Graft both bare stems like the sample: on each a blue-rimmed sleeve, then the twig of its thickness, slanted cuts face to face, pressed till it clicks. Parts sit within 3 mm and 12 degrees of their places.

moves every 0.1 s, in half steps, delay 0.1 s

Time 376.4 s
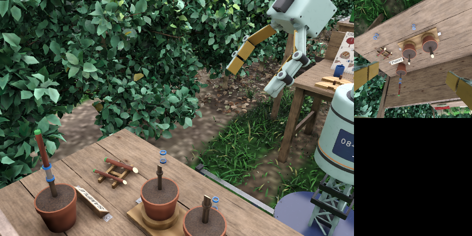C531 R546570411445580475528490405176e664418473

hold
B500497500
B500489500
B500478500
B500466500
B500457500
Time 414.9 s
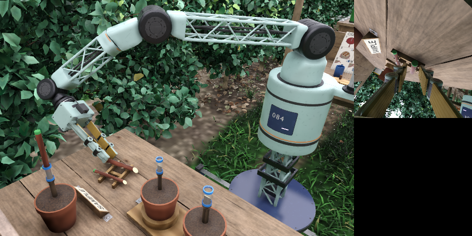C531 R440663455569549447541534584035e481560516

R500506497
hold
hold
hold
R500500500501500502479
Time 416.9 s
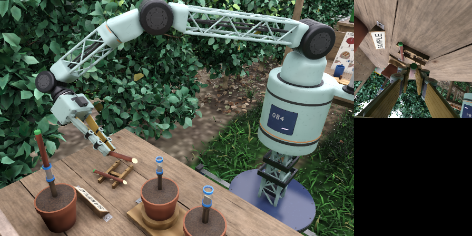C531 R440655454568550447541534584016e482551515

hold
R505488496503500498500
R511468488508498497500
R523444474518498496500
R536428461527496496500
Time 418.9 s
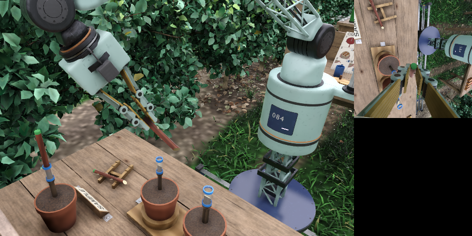C531 R483594406547585524569447550016e530491458

R556448432534516537500
R563446432530516540500
R565448425525516541500
R569452422522516541500
R570458418518514542500
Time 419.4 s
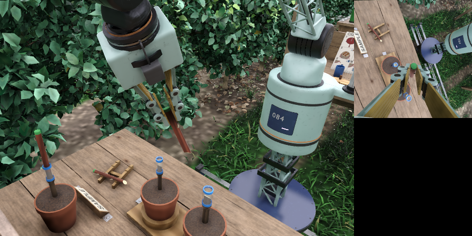C531 R499580388521588543591466524016e553482442

R574466416514512540500
R576476416511510537500
R566500422509506531500
R553524438507504522500
R534538463506504513500
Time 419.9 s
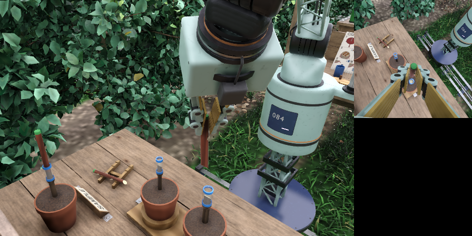C531 R518574366496585552599497513016e576482426

R513542484505504506500
R503532498
R500520500
R500512500
hold
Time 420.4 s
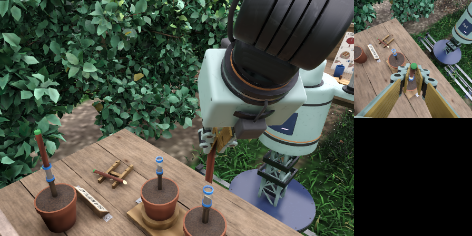C531 R521582363493583555599501511016e579488420

hold
hold
hold
R500504500500498500500
R500510497
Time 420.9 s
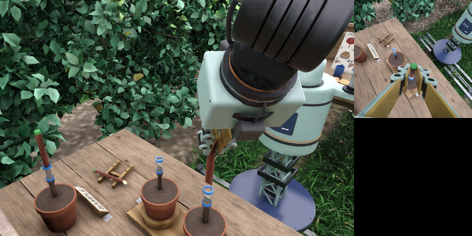C531 R521583363493583555599501511016e579488420

R500514497
R500516500
R501516502
R501516502
R503518500
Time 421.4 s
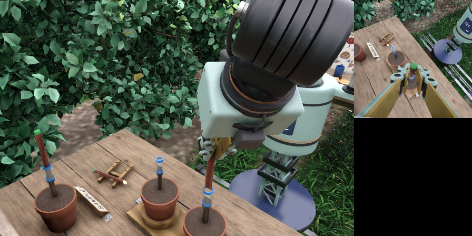C531 R521587363493583555599501512016e579489419

R501518502
R500520500
R500520500
R500516500
R500510500
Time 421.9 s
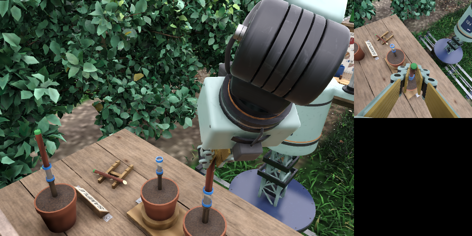C531 R521592363493583555599501512016e579490418

hold
hold
hold
R500500500500500500517
hold
hold
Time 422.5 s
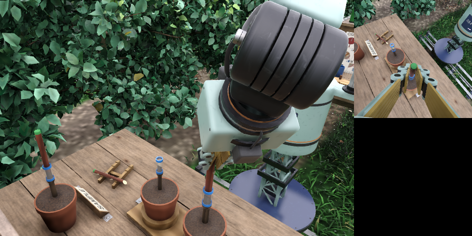C531 R521593363493583555599501512017e579490418

hold
hold
hold
R500488503
R499468511
R498456517
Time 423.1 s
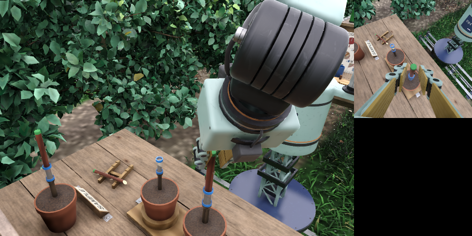C531 R521591363493583555599501512034e579490419

R498456517
R497468512
R499478508
R501490504
hold
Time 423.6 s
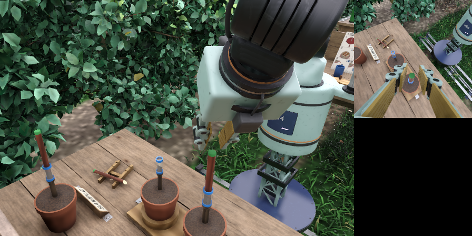C531 R521582367492584554599501512034e580483423

R500500500
R499500498501500502466
hold
hold
hold
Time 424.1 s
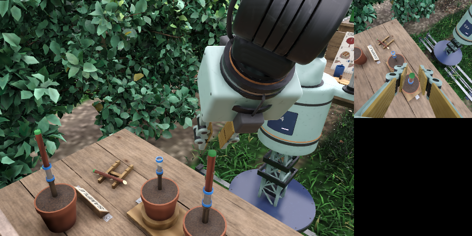C531 R521582367492583555599502512027e580483423

hold
hold
hold
hold
R500504500
R500514500
